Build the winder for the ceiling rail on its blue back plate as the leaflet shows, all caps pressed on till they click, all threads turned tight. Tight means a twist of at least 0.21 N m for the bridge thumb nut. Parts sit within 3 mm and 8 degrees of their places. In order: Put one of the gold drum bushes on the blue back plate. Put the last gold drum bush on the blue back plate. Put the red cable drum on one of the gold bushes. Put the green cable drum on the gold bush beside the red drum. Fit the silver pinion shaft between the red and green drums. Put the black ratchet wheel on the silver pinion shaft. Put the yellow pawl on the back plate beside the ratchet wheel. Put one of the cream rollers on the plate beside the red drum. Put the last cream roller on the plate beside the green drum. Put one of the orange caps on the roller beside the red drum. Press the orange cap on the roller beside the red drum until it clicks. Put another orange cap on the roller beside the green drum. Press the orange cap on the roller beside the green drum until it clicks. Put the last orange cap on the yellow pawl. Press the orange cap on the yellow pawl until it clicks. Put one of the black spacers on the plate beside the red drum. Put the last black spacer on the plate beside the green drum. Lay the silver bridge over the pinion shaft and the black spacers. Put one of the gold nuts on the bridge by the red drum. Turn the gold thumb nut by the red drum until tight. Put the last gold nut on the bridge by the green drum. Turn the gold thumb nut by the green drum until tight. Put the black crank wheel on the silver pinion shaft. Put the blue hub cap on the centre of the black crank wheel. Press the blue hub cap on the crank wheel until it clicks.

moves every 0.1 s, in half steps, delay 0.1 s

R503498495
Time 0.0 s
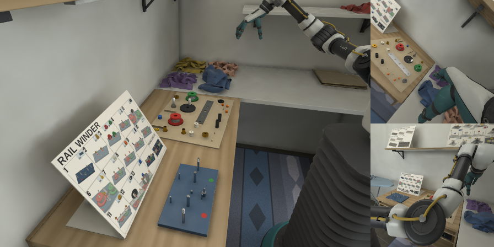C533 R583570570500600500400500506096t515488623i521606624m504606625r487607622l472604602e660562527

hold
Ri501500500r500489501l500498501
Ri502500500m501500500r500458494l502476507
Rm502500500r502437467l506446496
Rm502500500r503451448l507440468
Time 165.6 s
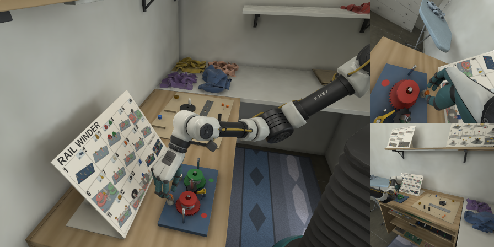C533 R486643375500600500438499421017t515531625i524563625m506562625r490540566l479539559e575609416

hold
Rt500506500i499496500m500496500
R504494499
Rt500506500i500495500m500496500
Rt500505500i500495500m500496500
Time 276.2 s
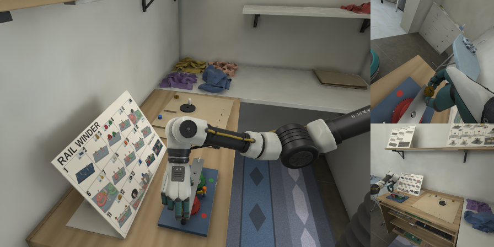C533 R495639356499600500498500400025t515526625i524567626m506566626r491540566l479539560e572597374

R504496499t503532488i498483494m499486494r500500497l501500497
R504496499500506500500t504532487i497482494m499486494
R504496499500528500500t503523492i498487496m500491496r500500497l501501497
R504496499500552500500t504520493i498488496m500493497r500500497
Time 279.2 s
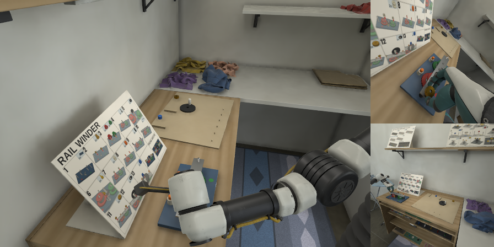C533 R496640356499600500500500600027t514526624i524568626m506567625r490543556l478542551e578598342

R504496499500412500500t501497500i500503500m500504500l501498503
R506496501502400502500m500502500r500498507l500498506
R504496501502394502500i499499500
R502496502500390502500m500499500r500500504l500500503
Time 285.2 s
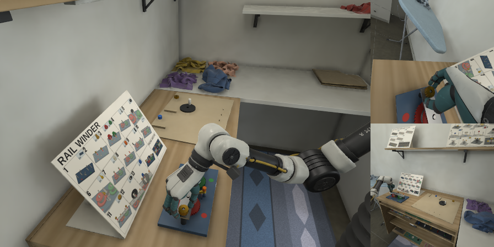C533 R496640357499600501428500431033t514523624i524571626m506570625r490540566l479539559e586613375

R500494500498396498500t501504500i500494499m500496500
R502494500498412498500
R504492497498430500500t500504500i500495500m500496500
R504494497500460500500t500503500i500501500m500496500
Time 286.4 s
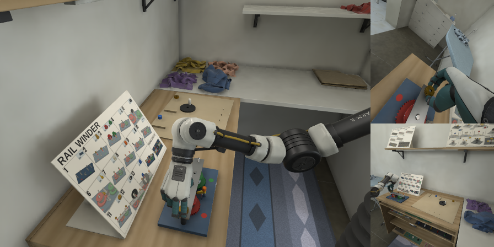C533 R496640357500600500462500408021t514529623i523566625m506563624r490540561l479540555e582609377

R506496497500610500500t506531487i498484494m499487494r500501497l500500498
R505496495500612500500t506529489i498485495m499489495l500501498
R503496495500612500500t506527489i498486495m500489495r500501498
R503496495500610500500
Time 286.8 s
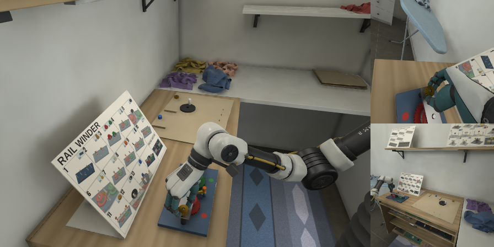C533 R496640357500600499407500463020t513529623i524566625m505563624r490541558l479540552e593619366

R503496495502610500500t506526490m500490496r500501499l500501499
R501496494502612500500
R501496494502612500500
R501496494502610500500t505527490r499501499
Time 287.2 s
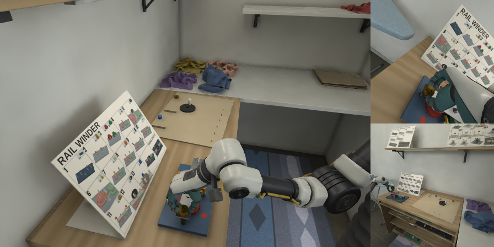C533 R497640357500600498408501540020t514529623i524566625m505563624r490542556l478541551e594617350

R499496494502612500500
R499494494502608498500
R499494494502604498500
R499494496502592500500
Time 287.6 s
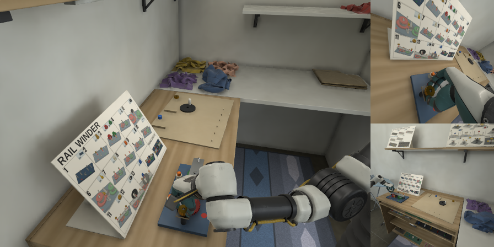C533 R497640356500600499464501593020t513529623i524566625m505563624r490542556l478542551e583605343

R499494496502574500500
R500494498500550500500
Rt507527489i498485495m501489495r500501500
hold
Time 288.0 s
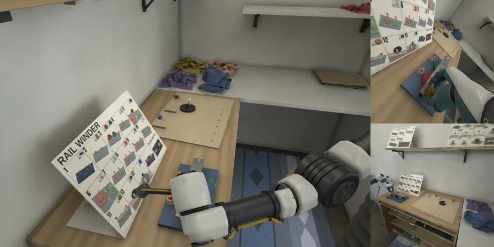C533 R497640356499600500508500600020t513530623i524567625m505564624r490542556l478542551e575594342

hold
Rt506526490
Rt503513496i499493498m500495498
R498494498500494500500t499500500i500501500m499500500
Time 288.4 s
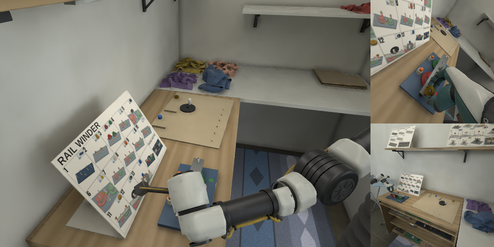C533 R497640356499600499510501599021t514529623i524567625m506564624r490543556l478542551e574593342

R498494500500474500500t500498500i500502500m500502500
R500496500502448500500t500496500i500504500m500504500
R502496500502424500500
R504496499500408500500i500501500
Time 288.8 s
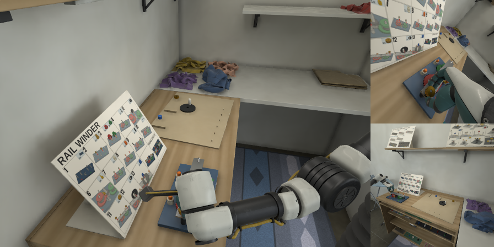C533 R496640356500600499485500599028t513526624i524570625m506568625r490543556l478542551e578599342

R504496501500398500500t500498500i500498500r500499501l500500501
R504496501500392502500t501498500i500498500m500501500r500498502
R502496502500390502500r500498503l500500503
R502496500500390502500t501499501i500501501m501501501r500499506l501498505
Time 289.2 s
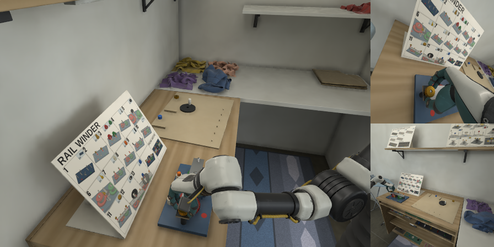C533 R496640356500600499422501562031t514524624i524569625m506569624r490542558l478541552e591614346

R500496500502392502500m501501501r500499505l500499504
R500496500500390502500i500501500r500500504
R502496500500390500500r500500502l500500502
R502496500500390500500r500500502
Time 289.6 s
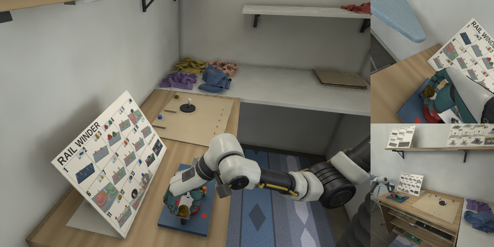C533 R496640357500600501402500479032t515523624i524570625m507570625r490541564l478540557e594619364

R500496498498388500500r500500502
R500496498498390498500l501500501
R500496500500392498500
R500494500500394498500t500503500i500498500m500497500l501499502
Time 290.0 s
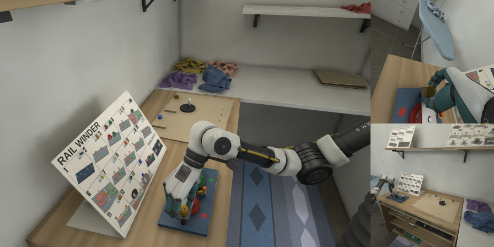C533 R496640357500600501439500421033t515523624i524571625m507570625r490541565l478540558e587614374

R502492500498408498500t500506500i500496500m500495500
R504492497498426498500i500496500m500495500
R504494497498452500500t500505500i500495500m500496500
Rt501510497i499495499m500495498l500500499
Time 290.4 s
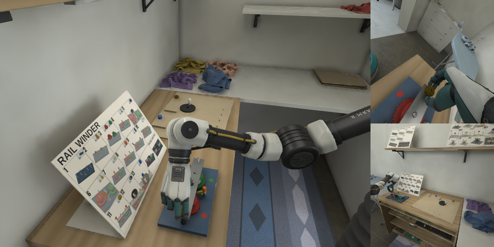C533 R495640357500600500498500400025t515527625i524567626m506565626r490541566l479539560e571596374

Rt503526491i498488497m499489495r500500497l500500498
Rt504536484i498483494m499484492l501500497
R504496499500518500500t504531487i498485495m499487494r500500497
R506494499500542500500t505532487i498483494m500485494r500500497l501500497
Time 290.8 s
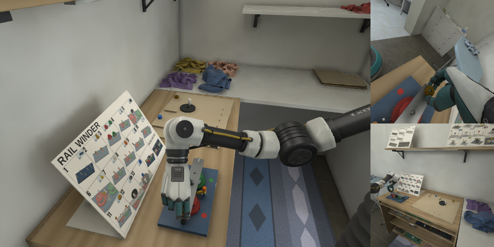C533 R495640357500600499496499400020t514530624i524566625m506563624r490540563l479539557e572597374

R506494499502570500500t505529489m500487495
R506496497500590500500t505525491i497486496m500489496r500500497l500500498
R506496497500604500500t506523492i497488497m499490496r500500497l500500498
R506496497500610500500t506520494i498490497m499491497l500500498
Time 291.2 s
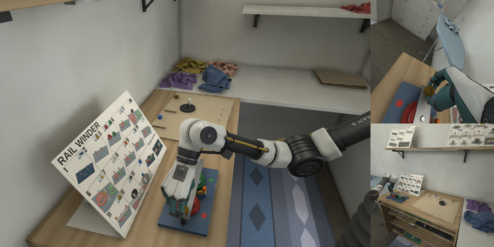C533 R496640357500600500441500419020t513530624i524566625m506564625r490540559l479539554e585612376

R505496495500612500500t505518495i498491497m500492497r500501498l500501498
R505496495500614500500t504516496m501494498r500501498
R503496495500612500500t504515496l500501499
R503496495500610500500i499491498m500494498r500501499l500501499
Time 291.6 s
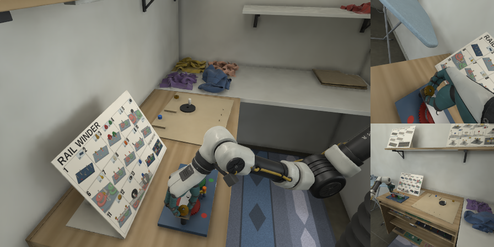C533 R496640357500600499403500477021t513529624i523567625m506564625r490541557l479540552e593619367

R503496495500612500500t505517495
R503496493502612500500r499501499l500501499
R501496494502612500500i498490497m500493497r499501499
R501496494502612500500
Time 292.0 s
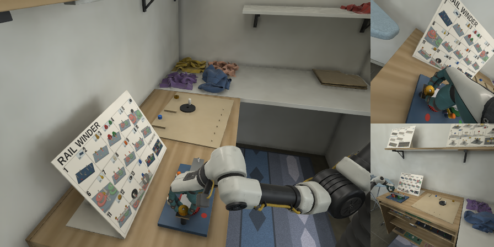C533 R497640357500600499416501554021t514529624i524567625m506564625r490542556l478541551e594618351

R499496494502610500500r500501500
R499496494502606500500t504519494
R499496494502594500500t505520493i499489497m500492497
R499496496502578500500t505521493
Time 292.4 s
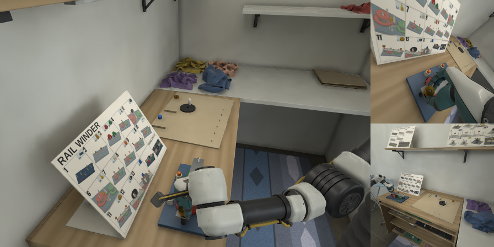C533 R497640356500600499485501599021t513529624i524567625m506564625r490543556l478542551e580601342

R500494498500556500500t506521493i498488497m500491497
R500494498500530500500t506522492i498487496
hold
Rt505521493
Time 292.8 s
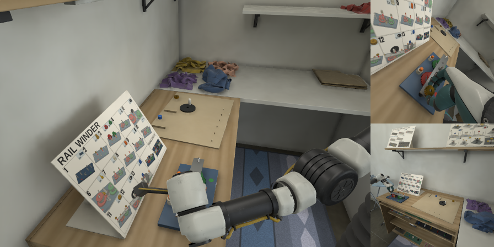C533 R497640356500600500510500599020t514530624i524567625m506564625r490543556l478542551e574593342

hold
R498494500500498502500t503512497i498493498m500495498
Rt500501500i500499500m500499500
R498494498500486502500t500498500i500502500m500502500
R500496498500464502500t500497500i500504500m500504500
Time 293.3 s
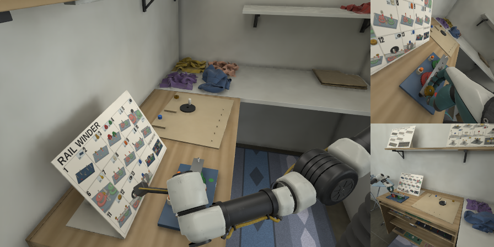C533 R497640356500600500510500600022t514528624i524567625m506564625r490543556l478542551e574593342

R500496498500440500500t501496500i500505500m500504500
R502496500500418500500i500503500
R504496501500404502500i501500500m500502500
R506498501500396502500i500499500m500501500
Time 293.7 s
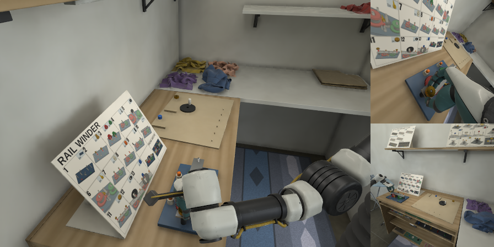C533 R496640356500600499462501593031t514524624i524572626m506569625r490543556l478542551e586609344

R502496502500392502500m500501500r500498504l500499501
R500496502502390502500r500499504l501498505
R500496500502390502500t501499500r500497504l500499504
R502496500500388502500r500499505l500499503
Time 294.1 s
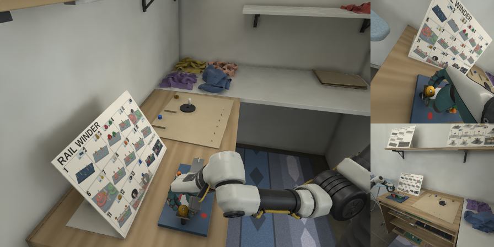C533 R496640357500600500408500539032t514524624i524571626m506570625r490541560l478540554e595619353

R502496500500390500500r500499505l501498503
R500496500500390500500r500501503l501499503
R500496500498390500500r500500502
R500494500498390498500l500500501
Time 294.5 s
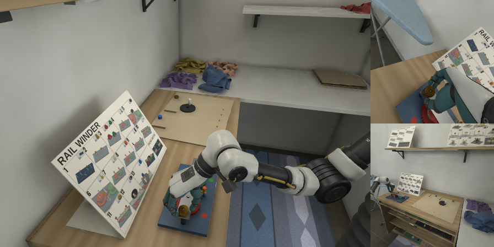C533 R496640357500600501405500470033t515523624i524571626m506570625r490540565l479538557e593619366

R500496500500390498500r500500501l500500501
R500494498498392498500l500500501
R502494498498398498500t500505500i499494500m500495500
R502494498498414500500
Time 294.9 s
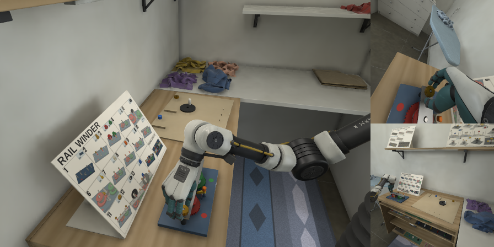C533 R496640357500600500462500407032t515523624i524571626m506570625r490540566l478539559e578605376

R504494497498434500500t500505500i500494500m500495500
R506494499500464500500t500501500i500498500m500499500
R504494499t501518495i499491497m500493497r500500498l501501499
Rt503532487i498484494m500486493r500500497l501501498
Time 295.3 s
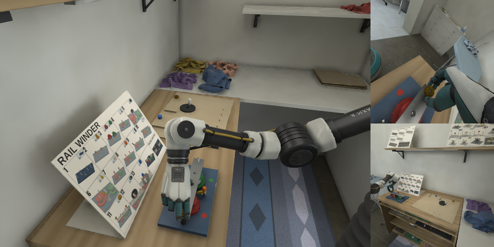C533 R496640357499600500501500400025t515526625i524567626m506565625r490540566l478539559e571596373

R504494499500506500500t503527490i498486495m500488495r500500497l501501497
R504494499500528500500t503524492i498486496r500500497
R504494497500552500500t504526490i497484495m499488495r500500497l500500498
R504494499500578500500t504523492i498486496m499490496r500500497l500500498
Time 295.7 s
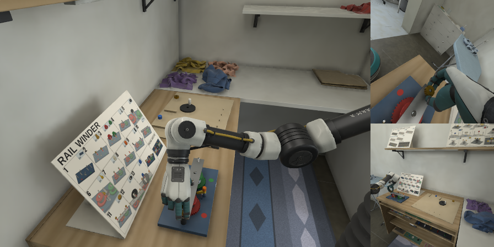C533 R496640357500600500487500401021t514529624i524566625m506564625r490540562l479540556e575602375

R504496499500596500500t504518494i498489497m500492497r500500497l500500498
R506496497500608500500t505519494i498488496r500501497l500501498
R506496497500610500500t505520493i497487496m500491497r500501497l500501498
R505496495500610500500t505522493l500501498
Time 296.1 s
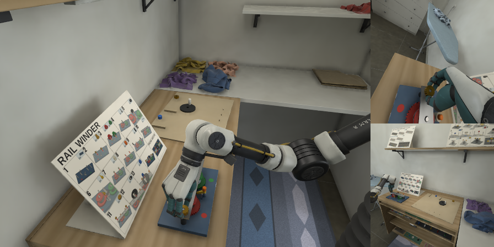C533 R496640357500600500426500432021t514529624i524566625m506564625r490541558l479540553e589616373

R505496495500610500500t505521493r500501498
R503496495500612500500l500501499
R503496495502612500500t505520494m501492497r499501499
R503496493502612500500
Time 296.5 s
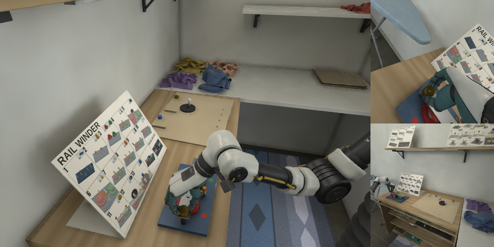C533 R496640357500600499400500495021t514529624i524566625m505563625r490542556l478541551e595620361

R503496493502610500500
R501496494502608498500
R501496494502610498500t504519494i498488496m500493497r500501500
R501496494502608498500
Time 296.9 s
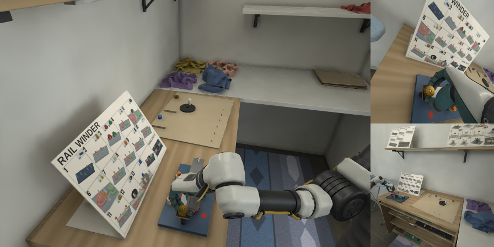C533 R497640357500600499434501575021t514528624i524566625m506563625r490542556l478542551e589612345

R499496494502604500500t505519494i498489497
R499494494502588500500t505521493i498488496
R499494496500570498500t506522493i498487496m500491497
R499494496500544498500t506523492i498486496
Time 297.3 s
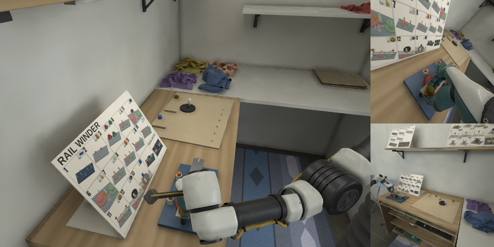C533 R497641356499600500497500600021t514529624i524566625m506564625r490543556l478542551e576596342

R500494498t507524492m499490496
Rt507523492
R500494498500500500500m500490496
Rt506522493m501491497
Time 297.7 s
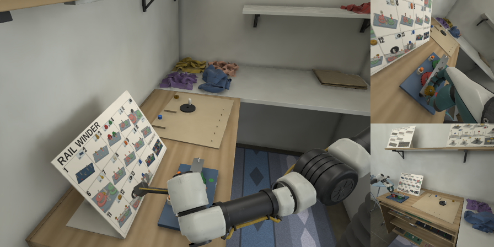C533 R497640356500600500510500599021t515529624i524566626m505563625r490543556l478542551e574593342

hold
Rt505518494i498488496m500493497
Rt502508498i499495499m500497499
R498494498500494500500t500499500i500501500m500501500
R500494498500476500500t500497500i500503500m500503500
R500496498500454500500t500496500i500505500m500504500
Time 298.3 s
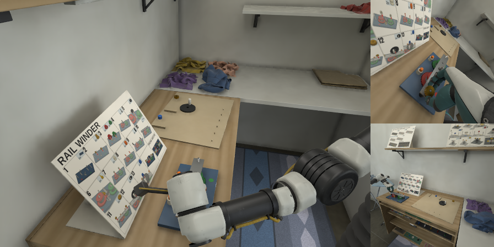C533 R496640356499600500508500600024t514527624i524568626m506565625r490543556l478542551e575595342

R502496500500430500500t501495500m500504500r500499502l501498502
R504496499500410500500t501497500i500502500m500504500r500498506l500499503
R506496501502398500500r500500505l501498506
R504496501502394500500i500499500m501501500r500499503
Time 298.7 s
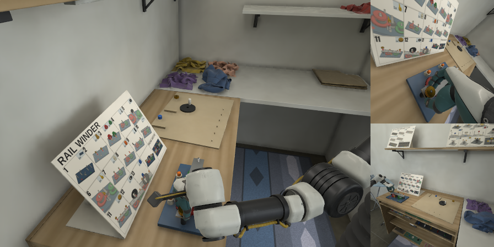C533 R496640356500600499455501589033t515523624i524572626m506571625r490541560l478540554e588610344

R502496502500392502500r500500502l500500503
R500496500500390502500r500500502l500500502
R500496500500390502500r500500502l500500502
R500496500500390500500r500500502
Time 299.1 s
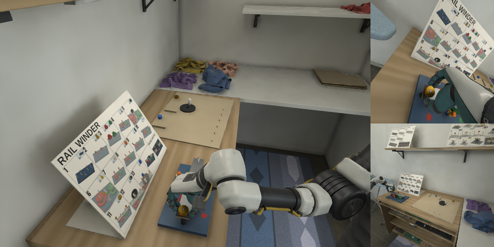C533 R496640357500600500409500541033t515523624i524571626m507571625r490541563l478540558e594618351

R502498500500390500500
R502496500500390500500r500499501
R502496498498388500500r500499501
R500494498498390498500
